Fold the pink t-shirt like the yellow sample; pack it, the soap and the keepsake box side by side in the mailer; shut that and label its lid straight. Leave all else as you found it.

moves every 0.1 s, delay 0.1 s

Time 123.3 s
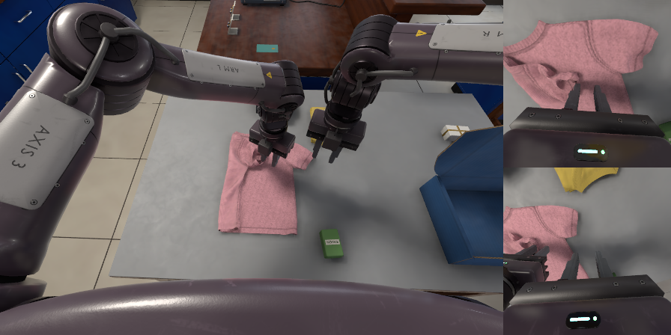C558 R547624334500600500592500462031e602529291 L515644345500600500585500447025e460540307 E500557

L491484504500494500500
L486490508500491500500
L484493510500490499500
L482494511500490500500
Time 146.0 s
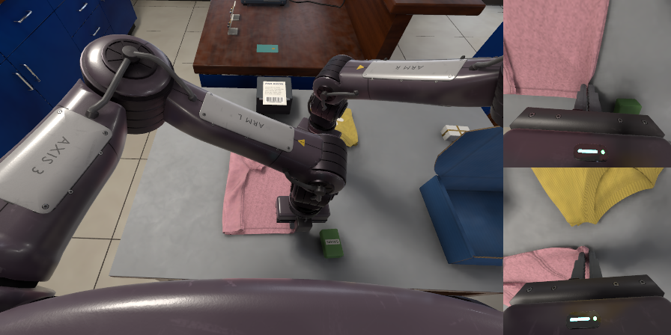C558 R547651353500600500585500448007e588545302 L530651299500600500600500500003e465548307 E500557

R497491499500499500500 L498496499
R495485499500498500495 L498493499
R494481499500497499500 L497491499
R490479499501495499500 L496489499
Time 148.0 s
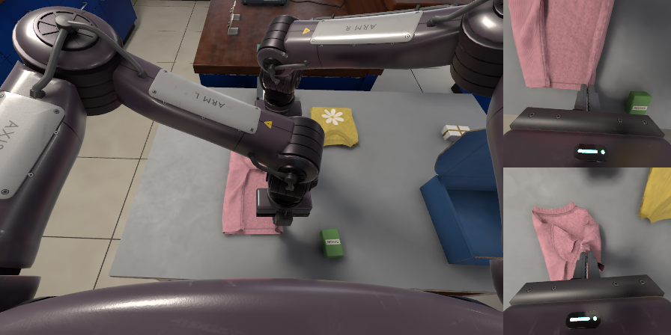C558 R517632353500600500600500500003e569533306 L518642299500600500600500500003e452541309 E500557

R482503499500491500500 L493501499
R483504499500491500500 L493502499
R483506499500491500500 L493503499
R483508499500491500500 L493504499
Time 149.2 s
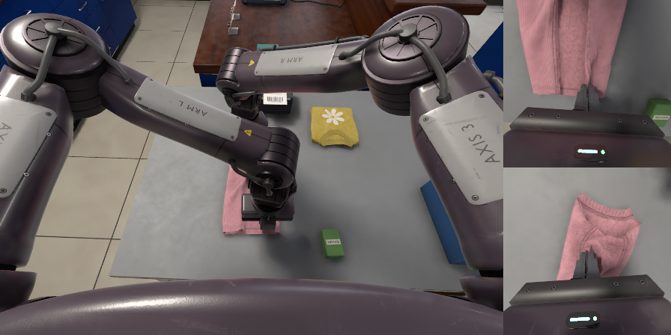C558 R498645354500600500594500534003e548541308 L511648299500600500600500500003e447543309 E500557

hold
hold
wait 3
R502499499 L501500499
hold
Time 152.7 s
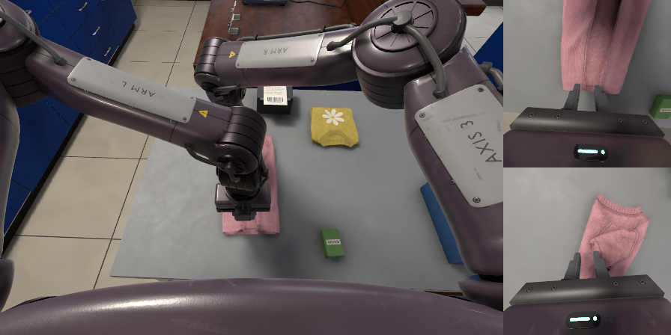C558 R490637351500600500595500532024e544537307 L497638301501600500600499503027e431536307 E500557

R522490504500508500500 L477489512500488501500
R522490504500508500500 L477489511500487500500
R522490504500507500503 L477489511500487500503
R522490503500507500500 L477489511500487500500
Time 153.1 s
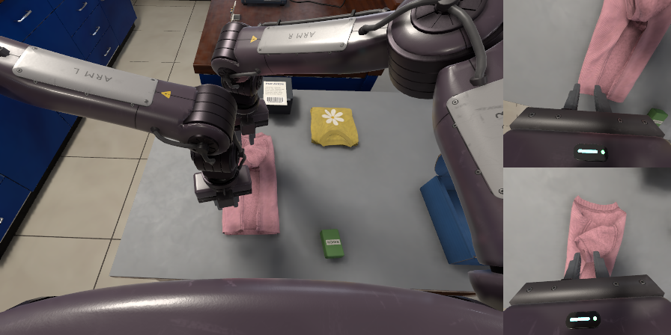C558 R498633352500600500597500523024e552534307 L488634306500600500598500519027e419534303 E500557

R522490503500508500500 L477489511500487500504
R522490504500508500500 L478489511500487501500e482495489
R522490504500507500500 L478489511500487501505e485494489
R520491503500506500500 L480490510500489500500e485495489
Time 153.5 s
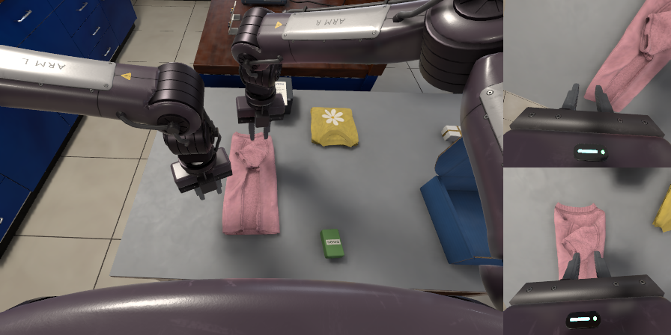C558 R507628354500600500599500511027e561532307 L477629311501600500592500538031e409532298 E500557

R517493502500506500500 L482492508500490500500e488493490
R513495501500505500500 L486494505500492501500e492494493
R509496501500503500500 L491495504501495501500e496498496
R505497500 Le498499499
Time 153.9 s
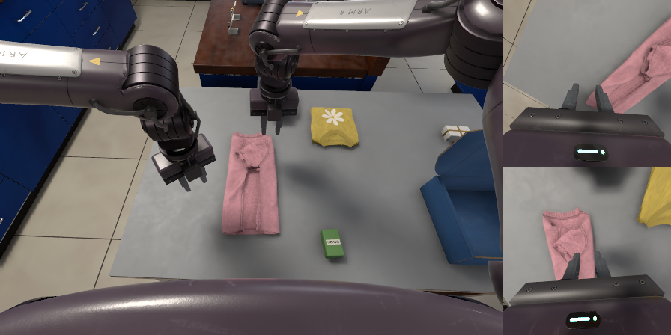C558 R516625356500600500600500501027e566530306 L468625316500600500584500554032e403529293 E500557

L500499500500499500500
hold
hold
B501500500
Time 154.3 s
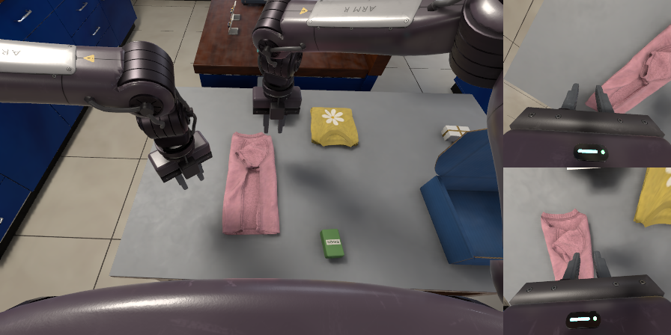C558 R517624357500600500600500500027e567530306 L467624317500600500582500557032e403529292 E500557

B507500500
B517500500
B525500500
B526500500
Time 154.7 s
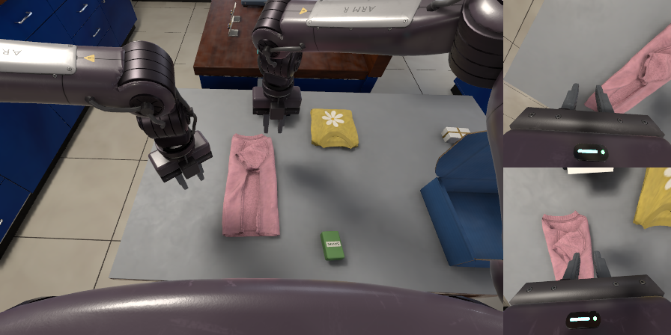C558 R517624357500600500600500500027e567530309 L467624317500600500583500556032e403529295 E500557

B520500500
L500498496
hold
hold
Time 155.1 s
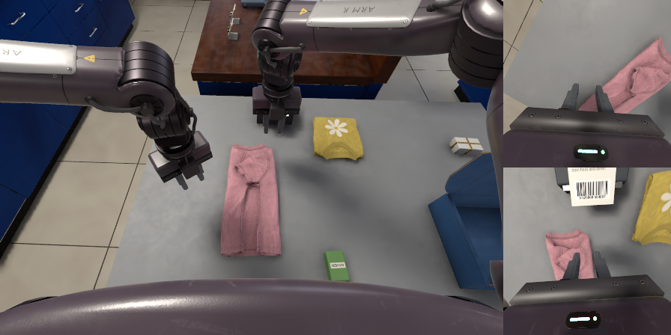C558 R517625355500600499600500500027e567529303 L467625315500600499583501556032e403528289 E500557

hold
hold
hold
hold
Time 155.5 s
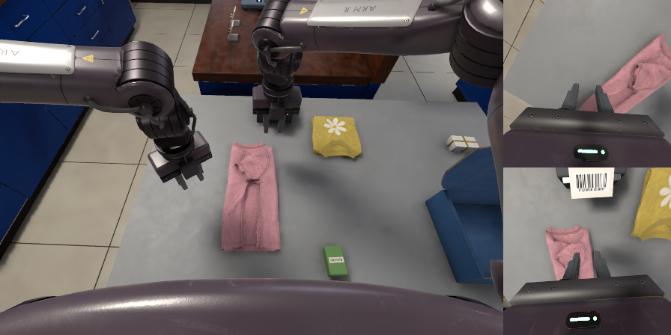C558 R517624357500600500600500500027e567530307 L467624317500600500583500556032e403529293 E500557

hold
hold
hold
R504499496500501500500 L502500502500498500500
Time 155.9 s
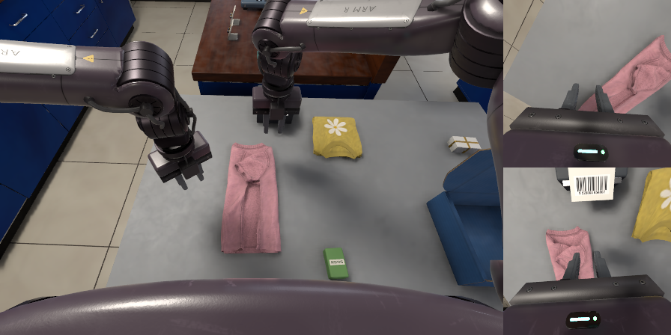C558 R517624356500600500600500500027e567529305 L467624316500600500583500556032e403529292 E500557

R507499494500502500503 L504501506500495500500
R511498490500504500500 L507501510500492500500
R514497486500505500505 L509500513500489500500
R517496483500506500500 L510500515500487500500
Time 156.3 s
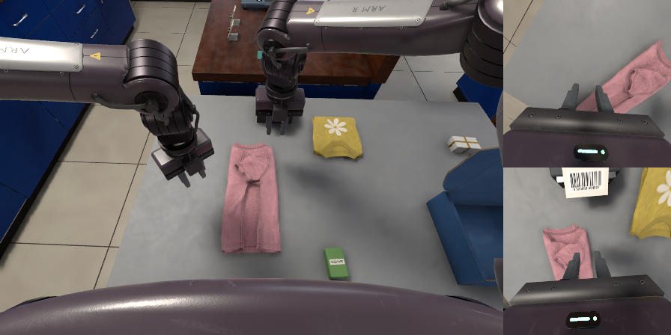C558 R519624355500600500600500498027e571529305 L468625319500600500580500561032e405529294 E500557

R519496481500507500500 L511501517500486500500
R519496481500508500500 L511501518501485500500
R519497481500507500505 L510501519501484500500
R519496481500507500500 L510501519500484500500
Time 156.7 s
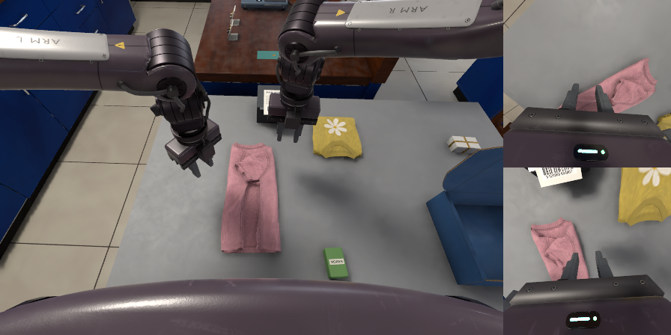C558 R526623348500600500599500488032e581528302 L472625326500600500566500575032e410531298 E500557

R519496481500507500503 L511501519500485500500
R519496480500507500500 L511502518500485500500e519502509
R520497479500507500505 L512502519500485500500e522499509
R521497475500506500500 L516503522501485500500e525502510
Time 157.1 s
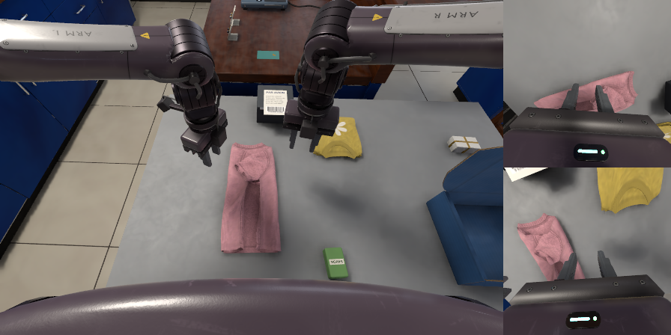C558 R534621340500600500597500477040e592527297 L477626335500600500546500589032e417532301 E500557

R523497470499506500506 L520506524501486500500e530508512
R525497466499505500500 L524509526500486500500e535511512
R525498464500504500507e528497475 L527510528500486500500
R525498463500504500500e527498473 L528510528501487500500
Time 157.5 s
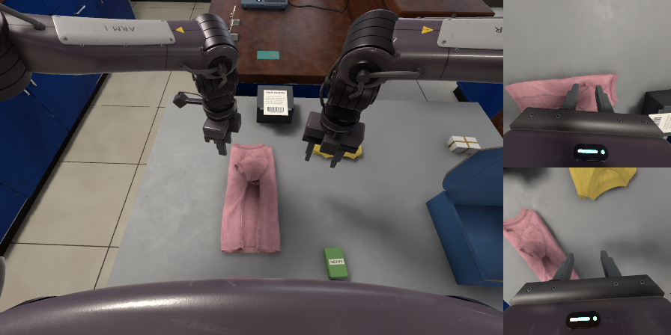C558 R545620326500600500594500467051e605528288 L486629347500600499522501598032e429535306 E500557

R524497464500504500508e527503472 L527511527501488500500
R520498467499503500500e523506475 L522513522501490500500
R516499472499502500504e517506479 L517515517501493499500
R510499479 L509515512
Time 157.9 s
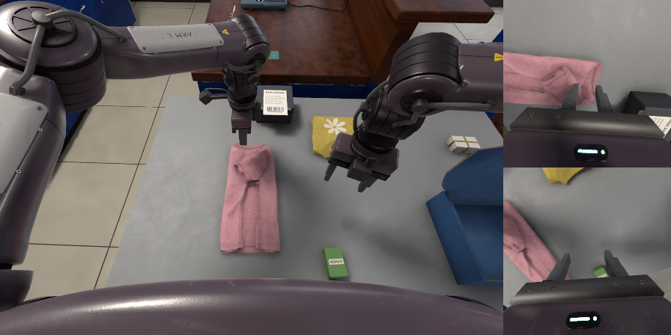C558 R555619311499600500592501462066e616528275 L497635359500600500504501600032e447541309 E500557

R505499486 L504513506500499500500
R502499492500500499500 L500508502
hold
L499499498
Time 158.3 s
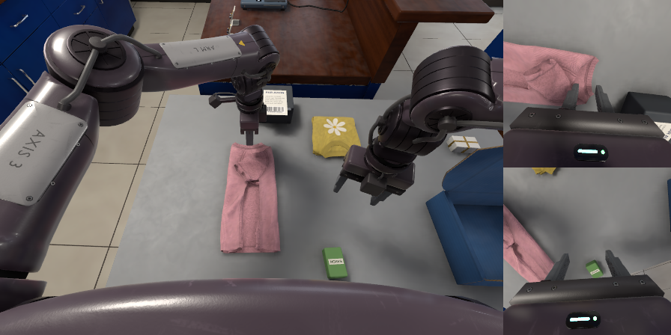C558 R559619305500600500592500461070e620530270 L501640363500600499500501600032e455546309 E500557

hold
hold
L499503499
L499507499
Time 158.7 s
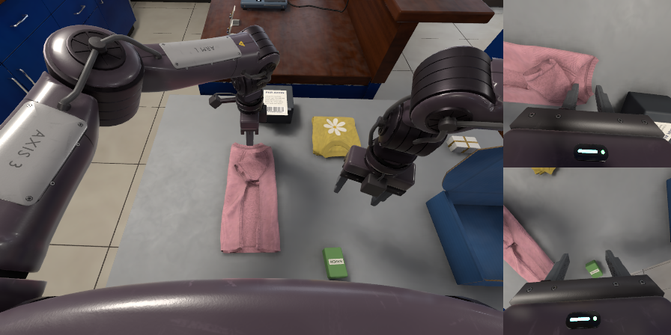C558 R559619305500600500592500461070e620530270 L501640363500600500500500600032e455546309 E500557

L499511499
L499514499
L499516499
L499515499
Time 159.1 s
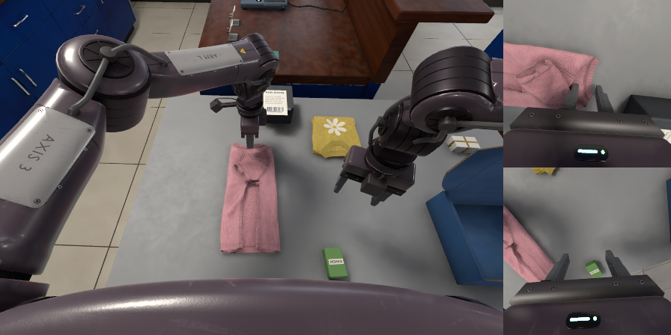C558 R559619305500600500592500461070e620530270 L501645363500600500500500600032e456549309 E500557

L500512499
L499508498
L499503498
hold
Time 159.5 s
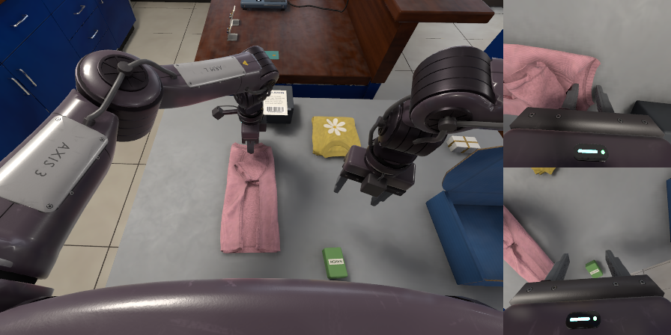C558 R559619305500600500592500461070e620530270 L501651363500600500501500600032e458553308 E500557

hold
L498500498
L498500498500500500492
hold
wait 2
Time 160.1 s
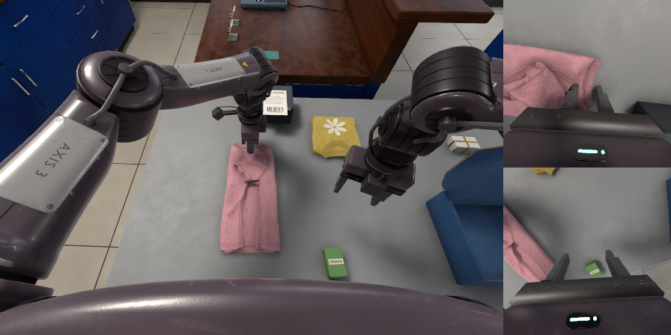C558 R559619305500600500592500461070e620530270 L501651363500600500500500600032e458554308 E500557

hold
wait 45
L499499498501500500490
L499499498501500500490
L499500499500500500490
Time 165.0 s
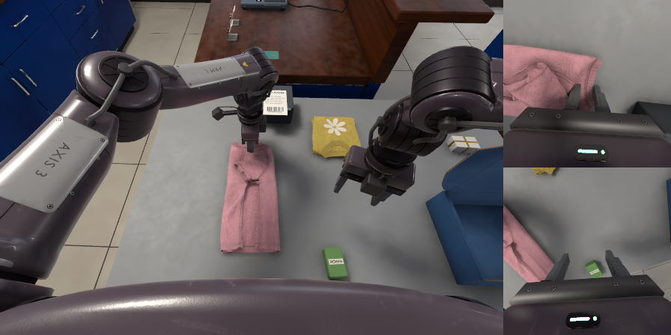C558 R559619305500600500592500461070e620530270 L501651363500600500500500600024e458553308 E500557

hold
L499499498
hold
hold
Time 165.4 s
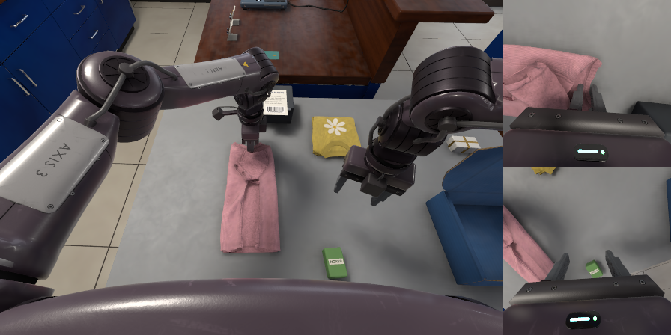C558 R559619305500600500592500461070e620530270 L501651363500600500501500600014e459554308 E500557

L499499498500500499495
hold
hold
hold
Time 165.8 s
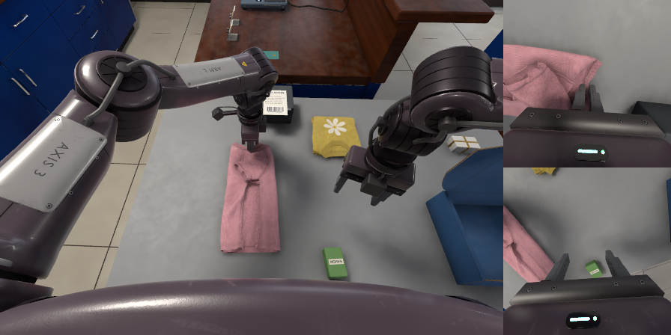C558 R559619305500600500592500461070e620530270 L501651363500600500501500600007e458553308 E500557

L498500499500500500495
hold
L499499498
hold
hold
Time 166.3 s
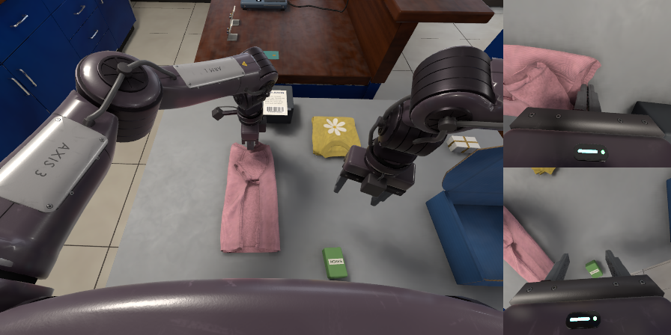C558 R559619305500600500592500461070e620530270 L501651363500600500501500600002e458554308 E500557

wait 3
L498499498
hold
L498499498
hold
hold
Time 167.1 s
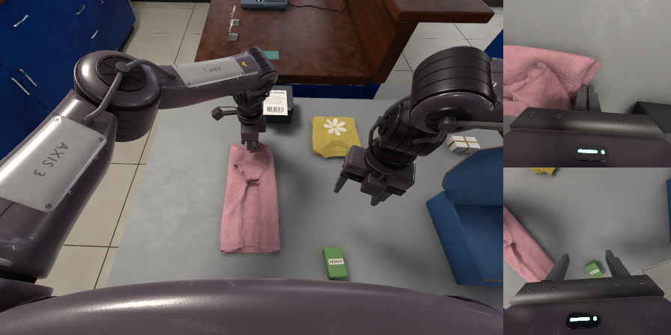C558 R559619305500600500592500461070e620530270 L501651363500600500501500600002e458553308 E500557

L499496497
L499492497
L498488497
L498485496
L499481495
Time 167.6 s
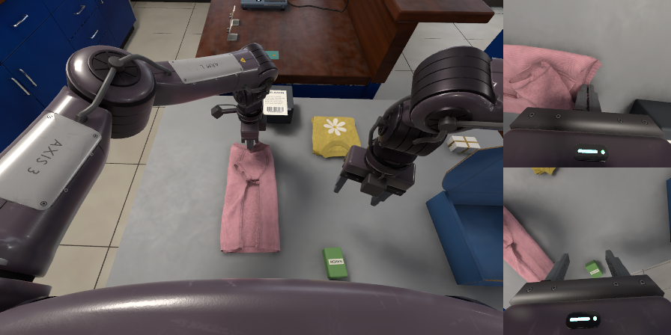C558 R559619305500600500592500461070e620530270 L501648363500600500501500600002e456551309 E500557

L499479494
L499479492
L499480491
L498480490
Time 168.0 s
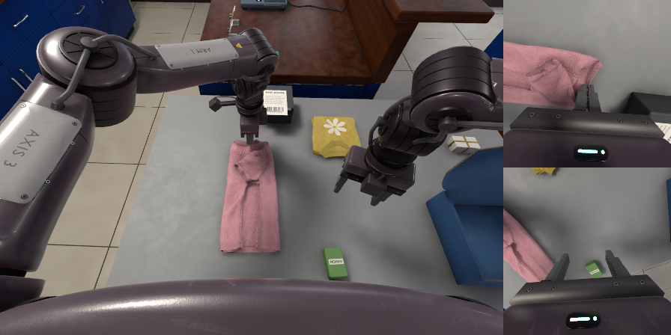C558 R559619305500600500592500461070e620530270 L501640361500600500501500600002e452546309 E500557

L499480488
L499481487e493482498
L499482486e494479497
R499499499 L499483484
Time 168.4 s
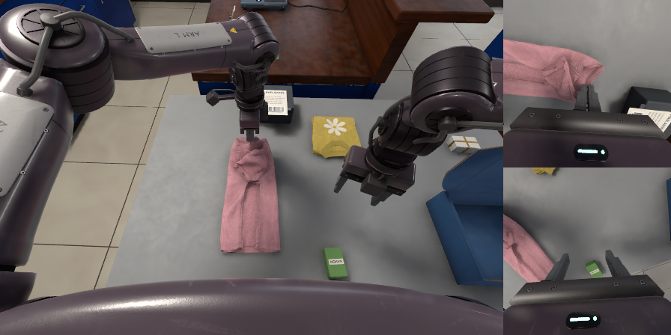C558 R559619305500600500592500461070e620530270 L501632357500600500501500600002e448539309 E500557

L499484484
L499485484e493487497
L499487483500500500500e495484496
L499489483e496488497
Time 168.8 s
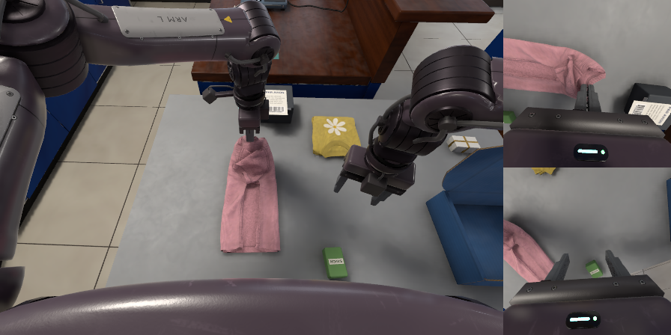C558 R559619305500600500592500461070e620530270 L501624350500600500501500600002e443532307 E500557

L499490485
L499492489
L498495492
L499497495
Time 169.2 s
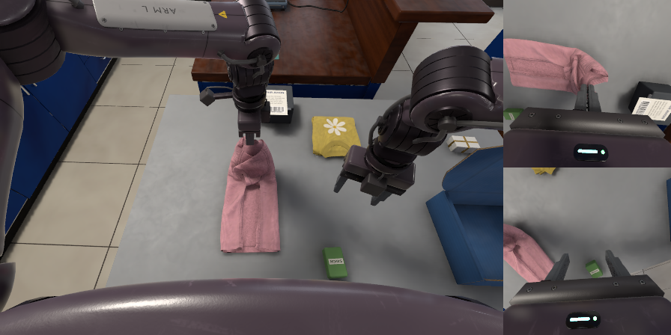C558 R559619305500600500592500461070e620530270 L501621344500600500501500600002e440528306 E500557

hold
hold
hold
hold
hold
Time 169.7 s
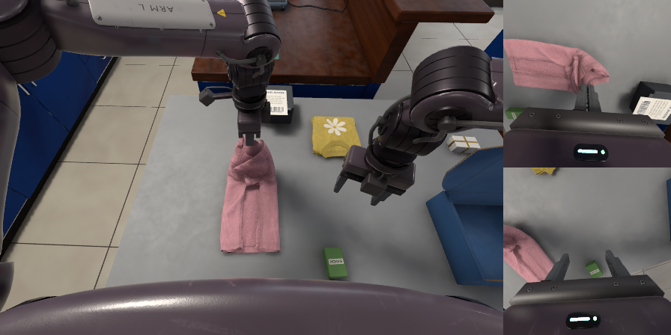C558 R559619305500600500592500461070e620530270 L501620343500600500501500600002e440528306 E500557

L499498495
L499496490
L499494485e497491497
L498492480e497486495
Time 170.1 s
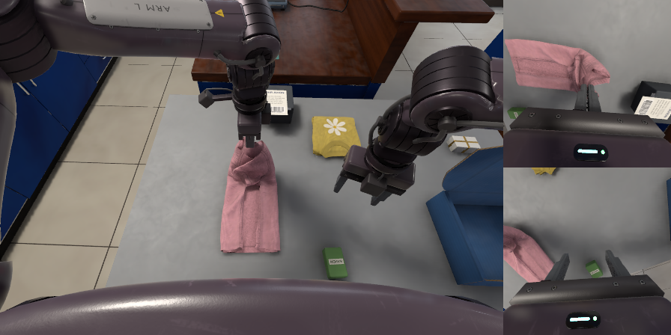C558 R559619305500600500592500461070e620530270 L501619340500600500501500600002e439527306 E500557

L498491476e494488495
L499492473
L499494472
L499496472
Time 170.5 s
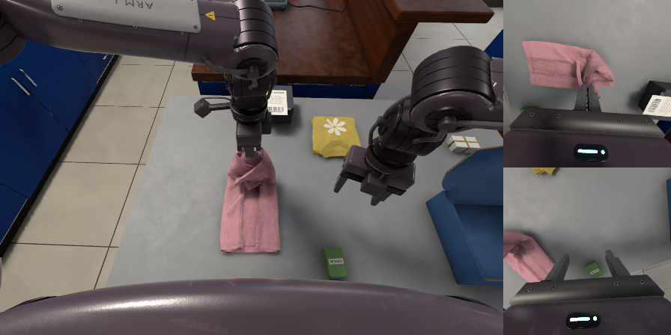C558 R559619305500600500592500461070e620530270 L501616330500600500501500600002e435522304 E500557

L499498471
L499499471
L499501471
L499503471e498501500
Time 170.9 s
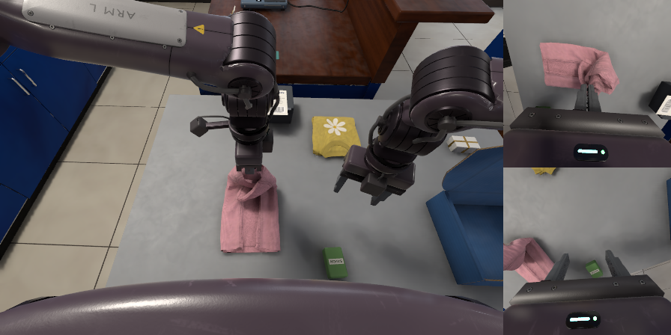C558 R559619305500600500592500461070e620530270 L501615319500600500501500600002e432522303 E500557

L499505471
L499507472
L499509473
L499511474
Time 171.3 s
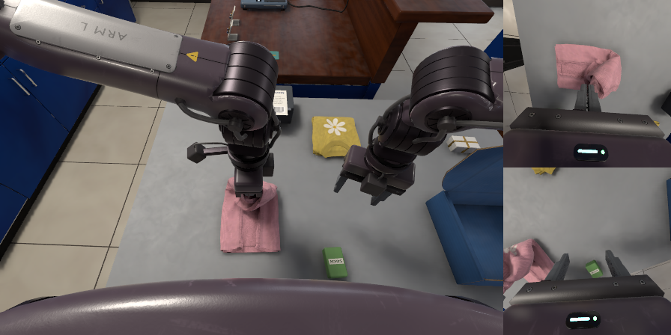C558 R559619305500600500592500461070e620530270 L501618306500600500500500600002e431523304 E500557

L500511477
L500510480e506503502
L499508485
L499506490
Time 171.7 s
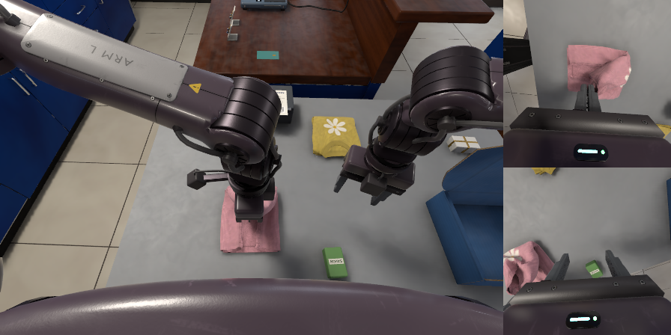C558 R559619305500600500592500461070e620530270 L501622297500600500501500600002e433525305 E500557

L499503494
hold
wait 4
L499499500
hold
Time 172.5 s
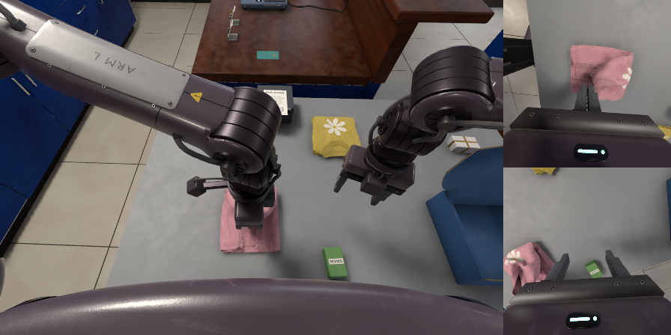C558 R559619305500600500592500461070e620530271 L501624295500600500501500600002e434526305 E500557

hold
L499500499
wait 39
L499501497
L499504495
L499507492
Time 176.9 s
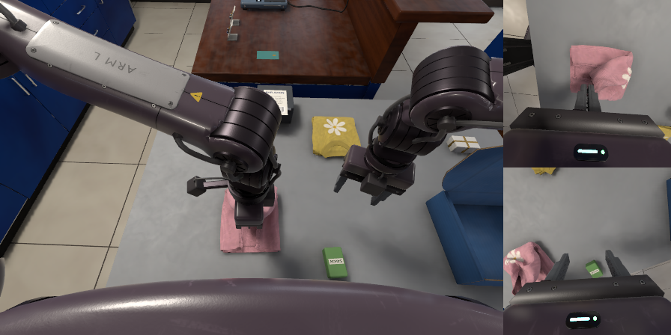C558 R559619305500600500592500461070e620530271 L501624295500600500501500600002e434526305 E500557

L499510490
L499512488
L499514487
L499515487
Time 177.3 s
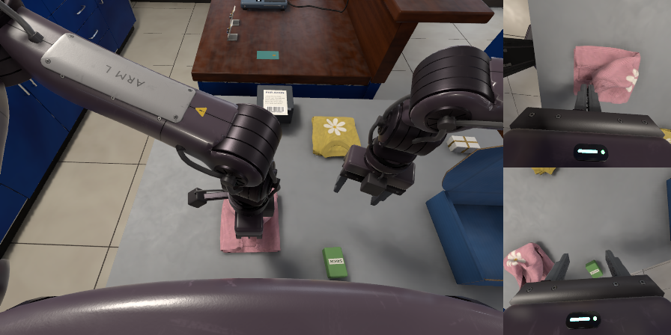C558 R559619305500600500592500461070e620530271 L501629291500600500501500600002e435529306 E500557

L499516488
L499517490
L499517491
L500517493
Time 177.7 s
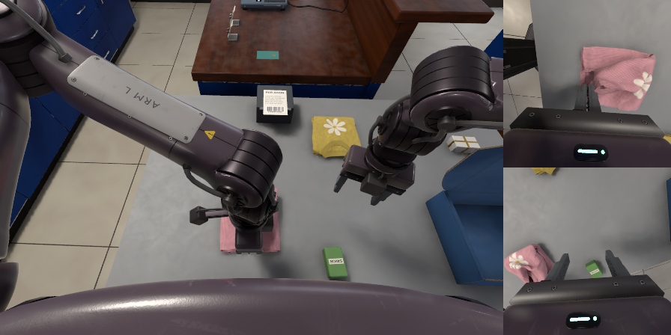C558 R559619305500600500592500461070e620530271 L501636286500600500501500600002e438534308 E500557

L499518495
L499517495e505509502
L499514496
L500510497
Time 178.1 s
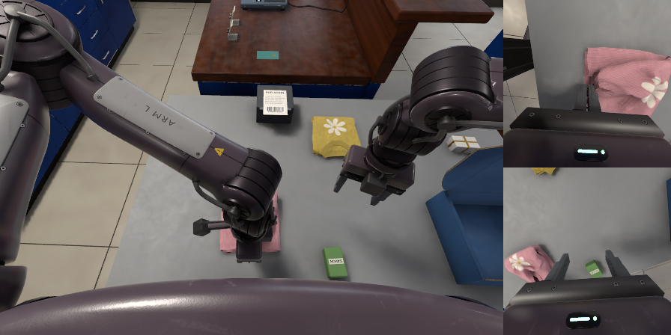C558 R559619305500600500592500461070e620530271 L501643284500600500501500600002e441539309 E500557

L499507498
L499503499
L499501499
hold
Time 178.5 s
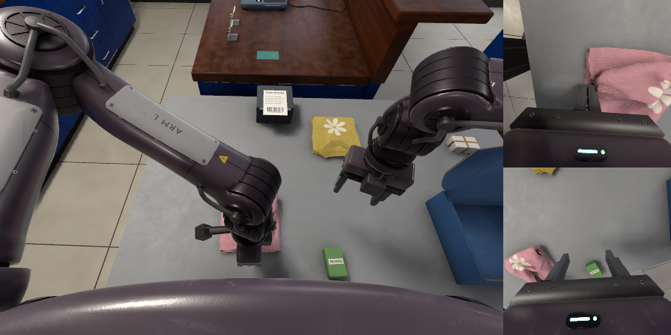C558 R559619305500600500592500461070e620530271 L501648283500600500501500600002e442542309 E500557

hold
L499502496
L499505493
hold
hold
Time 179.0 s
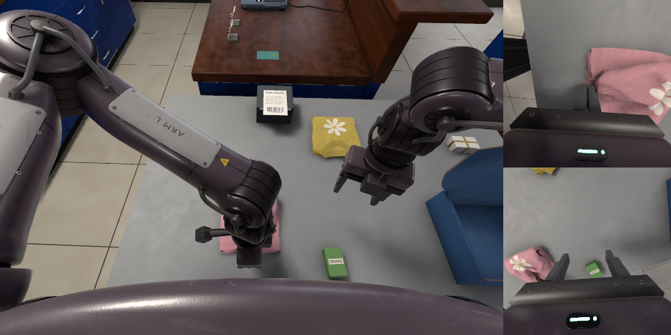C558 R559619305500600500592500461070e620530271 L501649282500600500501500600002e443543309 E500557

hold
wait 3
L499500498500500500511
L499500496500500500524
L499500495
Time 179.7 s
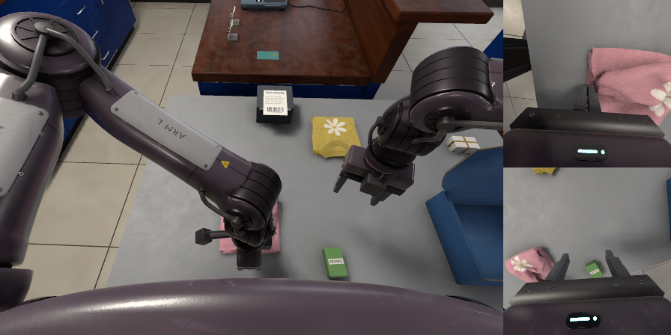C558 R559619305500600500592500461070e620530271 L501649282500600500501500600002e443543309 E500557

L499500495
hold
hold
hold
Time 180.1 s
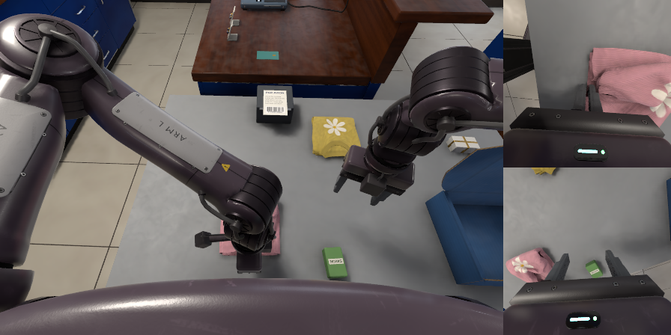C558 R559619305500600500592500461070e620530271 L501649280500600500501500600013e444543310 E500557

hold
hold
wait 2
L500499494
L499498489
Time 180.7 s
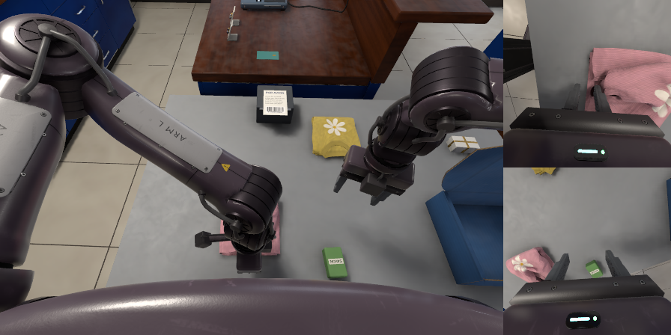C558 R559619305500600500592500461070e620530271 L501649280500600500500500600026e444543310 E500557

L497492487
L494485489500500500503
L491476494
L487471500e481477496
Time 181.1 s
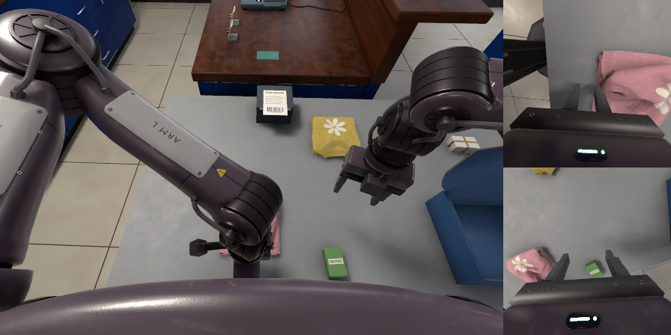C558 R559619305500600500592500461070e620530271 L499645276500600500501500600026e444542309 E500557

L480476506
L473483511
L470486515
L469487516
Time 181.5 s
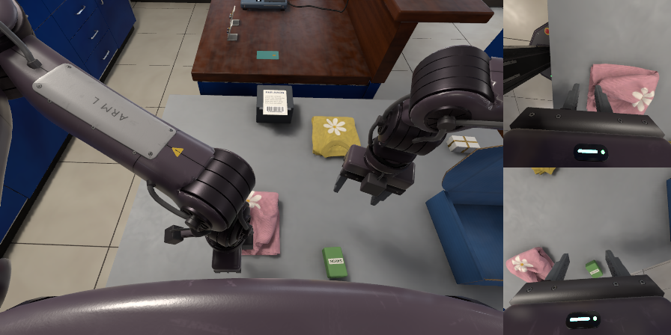C558 R559619305500600500592500461070e620530271 L490635280500600500500500600029e432534307 E500557

L469487515
L470488514
L473489514e466491480
L476491511e472492481
